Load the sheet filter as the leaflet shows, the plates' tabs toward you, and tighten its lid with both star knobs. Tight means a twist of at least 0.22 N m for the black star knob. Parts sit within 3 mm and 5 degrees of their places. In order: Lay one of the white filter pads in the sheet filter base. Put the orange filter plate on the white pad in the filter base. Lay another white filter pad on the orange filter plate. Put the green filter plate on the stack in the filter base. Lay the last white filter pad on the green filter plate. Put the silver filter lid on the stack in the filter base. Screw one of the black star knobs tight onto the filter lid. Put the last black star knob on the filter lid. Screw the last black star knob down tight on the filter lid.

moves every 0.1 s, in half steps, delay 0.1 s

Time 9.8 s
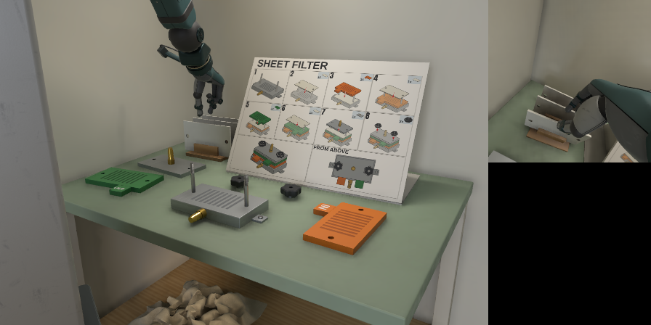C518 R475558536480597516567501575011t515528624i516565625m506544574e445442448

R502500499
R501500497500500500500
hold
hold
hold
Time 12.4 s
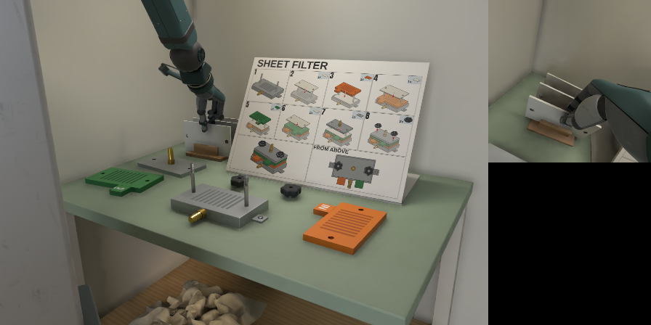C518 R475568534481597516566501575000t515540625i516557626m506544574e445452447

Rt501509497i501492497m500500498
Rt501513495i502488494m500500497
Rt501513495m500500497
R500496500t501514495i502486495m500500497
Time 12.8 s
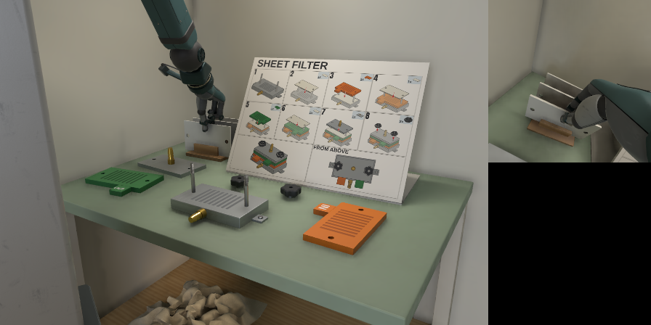C518 R475568534481597516566501575000t515542624i516556625m506544572e445452447

R500482500m500500497
R499462498499498498500t502513495m500500497
R491444489498492494500
R480432473495482489500m500500497
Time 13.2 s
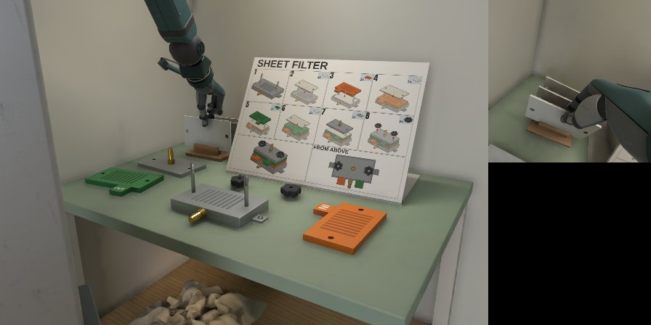C518 R474563534481597515566501575000t515543624i516556626m506544569e445448448

R469426446490464473500
R464426423485446459500
R470440410483436452500m500500497
R480456408483436449500
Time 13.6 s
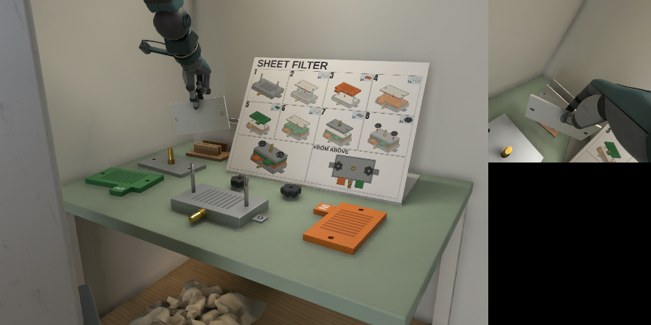C518 R469548522499600506541495591000t515543624i516556626m506544566e443427446

R490472408482436447500
R498482408481438445500m500501498
R505490409479438447500
R509498408478440445500
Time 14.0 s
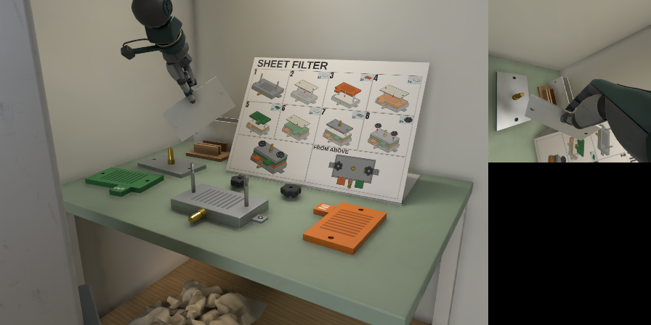C518 R469542503536593502496499600000t515543624i516556626m506545563e442412442

R514504407478442445500
R516510408478442445500
R521514408477444443500
R524520408476444442500
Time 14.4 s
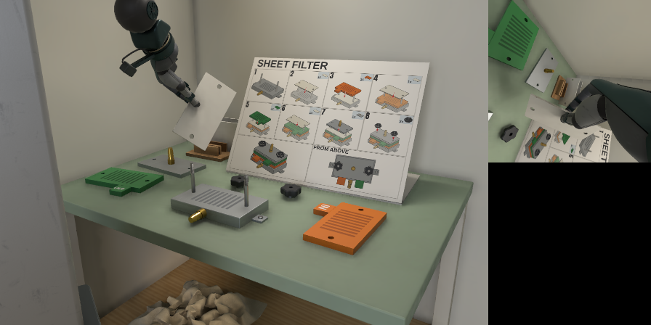C518 R473543485567574511460522589000t515543624i516556626m506545563e444408439

R525524407475446440500
R528528408473448441500
R528532408471450440500
R529536409468452440500
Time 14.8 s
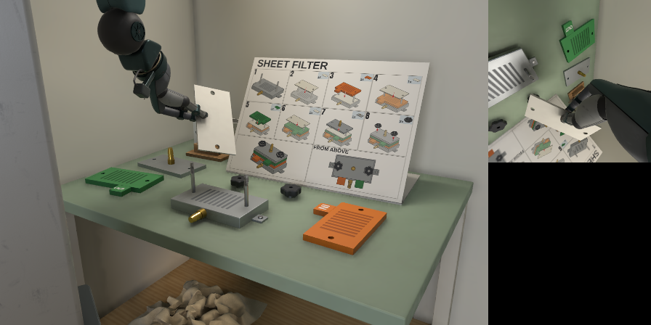C518 R478546467584545530448556564000t515543624i516556626m506545563e450414439

R528540410465452439500
R525544414465454439500
R517550420465456442500
R509552430465460446500
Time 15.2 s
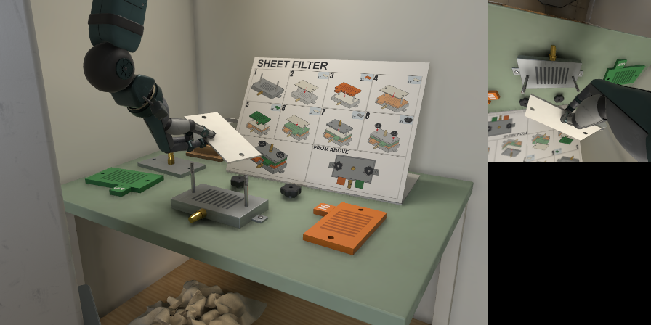C518 R483554450584518551463587531000t515543624i516556626m506545563e461430437

R501544450471468459500
R495532470481478474500
R496518486490490488500
hold
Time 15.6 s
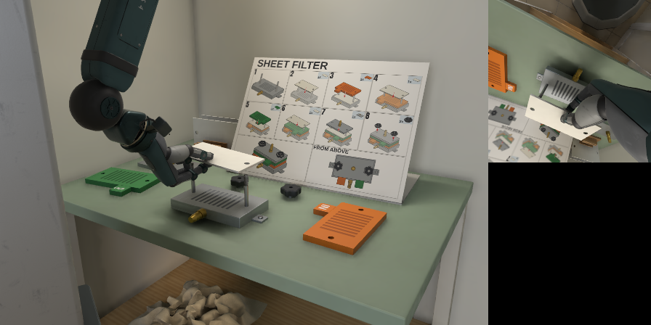C518 R482562442575508565482598509000t515543624i516556626m506545563e467446434

Rt502512496
R500500500500500500500
hold
hold
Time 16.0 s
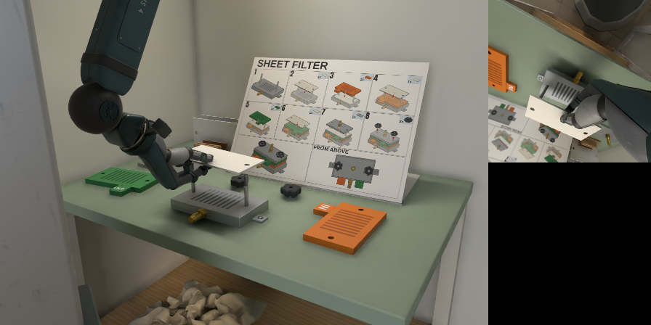C518 R482562442575508566483598508000t515542624i516556626m506545563e468447433

hold
R497506499499498498500
R497514499
R497514499
R498510501
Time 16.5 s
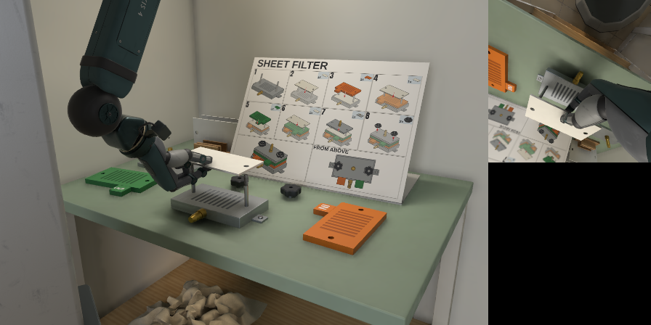C518 R482563441575507566484598507000t515542625i516556626m506545563e467449434

R498514501498500501500
R500520500497500502500
R501514502486500512500
R502502503475500521500
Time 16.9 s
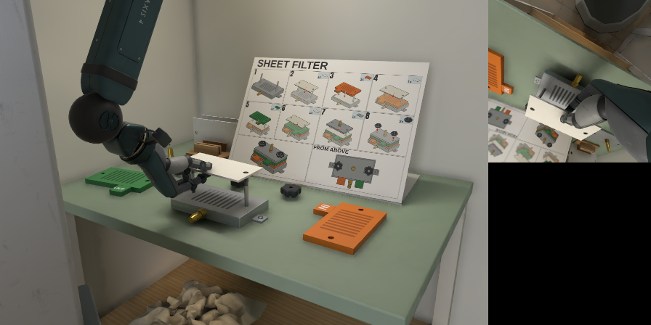C518 R481567442574509566483598506000t515542625i516556626m506545563e467451434

R501496502480500518500
R500498500491500508500
R500500500
hold
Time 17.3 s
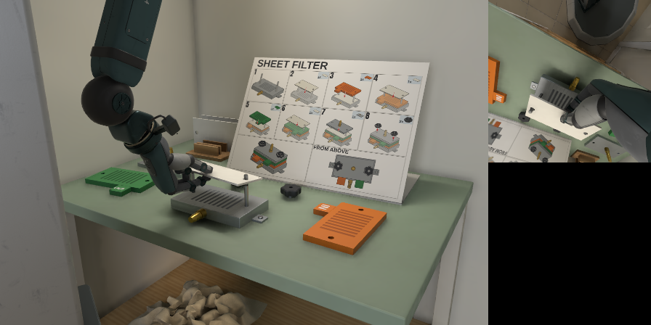C518 R482568442573524564473596495000t515542625i516556626m506545563e467443434

hold
R500506500494500506500
R501514502488500510500
R502522503484500515500
